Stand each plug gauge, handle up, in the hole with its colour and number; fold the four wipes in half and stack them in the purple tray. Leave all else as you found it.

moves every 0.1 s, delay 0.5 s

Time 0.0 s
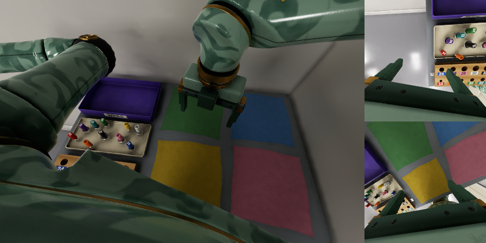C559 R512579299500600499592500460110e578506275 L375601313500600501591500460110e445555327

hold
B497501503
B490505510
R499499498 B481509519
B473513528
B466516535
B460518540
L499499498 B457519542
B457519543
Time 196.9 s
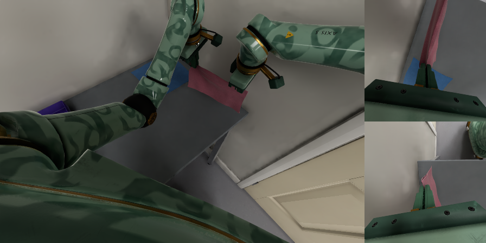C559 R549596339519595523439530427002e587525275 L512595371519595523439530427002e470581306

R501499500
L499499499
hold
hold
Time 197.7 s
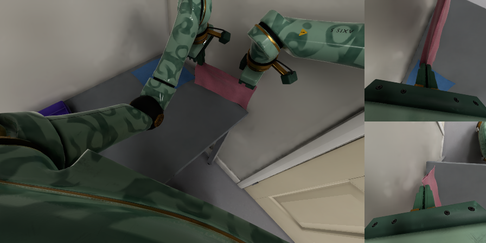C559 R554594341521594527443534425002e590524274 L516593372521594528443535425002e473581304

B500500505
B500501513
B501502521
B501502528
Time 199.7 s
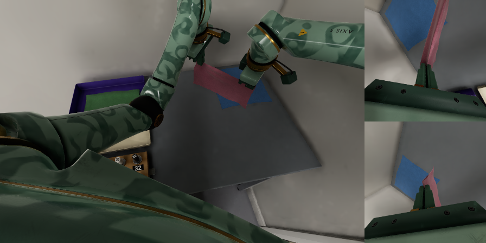C559 R554594341521594527443534425002e587524277 L516593372521594528443535425002e470581304

B502506578
B503506576
B503505573
B502504568
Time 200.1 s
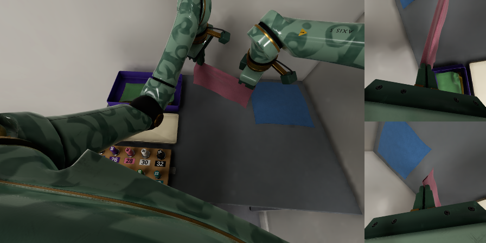C559 R554594341521594527443534425002e588524277 L516593372521594528443535426002e470581304

B502504561
B502504555
B501504549
B501503544
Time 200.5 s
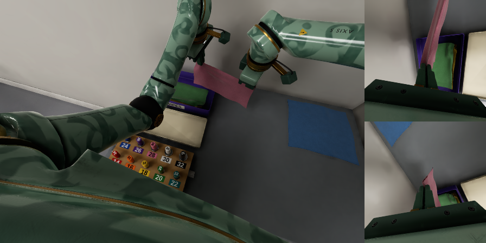C559 R554594341521594527443534425002e588524276 L516593372521594528443535425002e471581304

B501502536
B501502528
B501502521
B501501513
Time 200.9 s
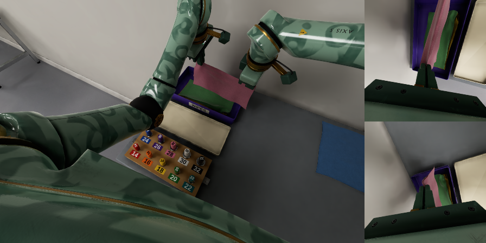C559 R554594341521594527443534425002e588524275 L516593372521594528443535425002e471581304

hold
hold
hold
hold
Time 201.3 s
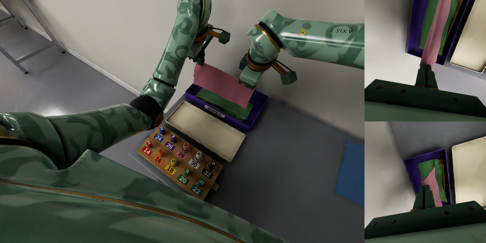C559 R554594341521594527443534425002e589524274 L516593372521594528443535425002e472581304

hold
hold
hold
hold
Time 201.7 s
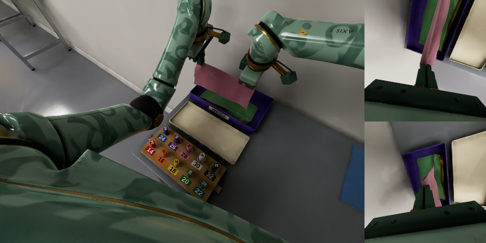C559 R554594341521594527443534425002e590524274 L516593372521594528443535425002e473581304

hold
R501500500501500499500 L501500500501500499500
R503500501 L503500501
R505500502502500499500 L505501502502500499500
R506501503502500498500 L506501504502500499500
R507502504502500498500 L507502505502500498500
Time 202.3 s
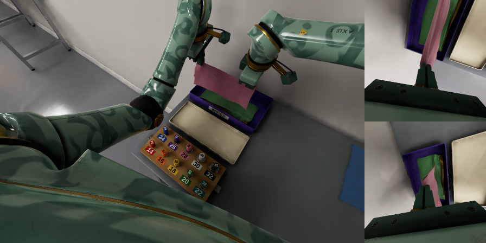C559 R554594341521594527443534425002e590524274 L516593372521594528443535425002e473581304

R508502505502500498500 L509502506502500498500
R511503506 L511503506502500499500
R512503506502500499500 L512504507503500499500
R513503507502501499500 L512504508503500498500
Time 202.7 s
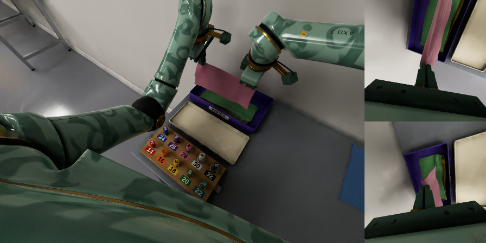C559 R556594342523593529443537426002e590525273 L518594373522593529443537426002e475581303

R513503507502501498500 L512503508502500498500
R513504507502500498500 L513503508502500499500
R513504507502500498500 L513503507502500499500
R513503507502500498500 L513503507503500498500
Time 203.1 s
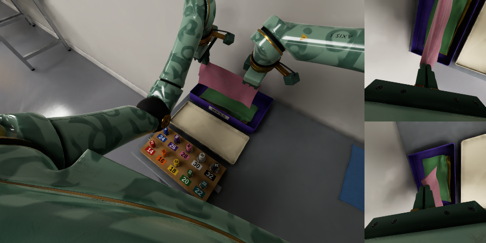C559 R560596345525592531444540427002e591526273 L523595376524592532444540428002e479579302

R512503507502500498500 L512503508503500498500
R512503507502500498500 L512504508502500498500
R513503507502500499500 L513503508502501499500
R513503507502500499500 L513503508502500499500
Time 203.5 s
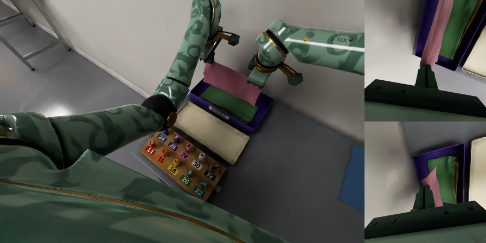C559 R566597348527590534444543429002e592528273 L529597379526590534444543429002e483576302

R513503507502500498500 L513503508503500498500
R513503507502500498500 L512503508
R512503508503500498500 L512504508502500498500
R512504508 L512504508502500498500
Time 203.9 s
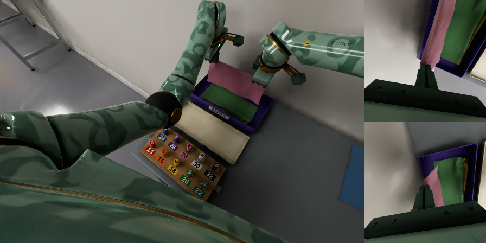C559 R571599352529589536445546430002e592529272 L534599383529589536445546430002e486573302

R512505507502501498500 L512505508503500498500
R511507506502501498500 L511506507
R509509505502500498500 L509509506502500499500
R506511504502500498500 L505512504502500498500
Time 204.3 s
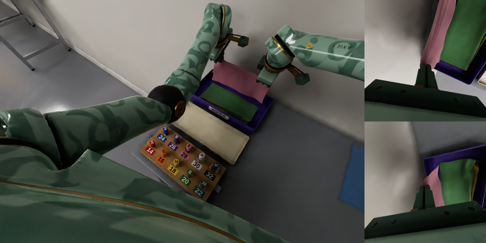C559 R577601355531587539446550432002e592531272 L540601387531587538446549432002e488568304

R503514501502500499500 L502514502503500498500
R498513497 L497513498
R495511493501500499500 L494511494
R492508489 L492508490
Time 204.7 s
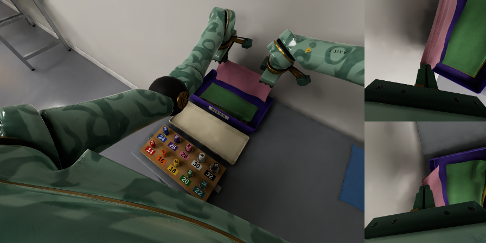C559 R582604358533585541447552433002e592534273 L545604390533585541447552433002e489564306

R491507488 L491507489
R491506488 L491507488e495519489
R491507489 L491507488
R491507489 L490507489
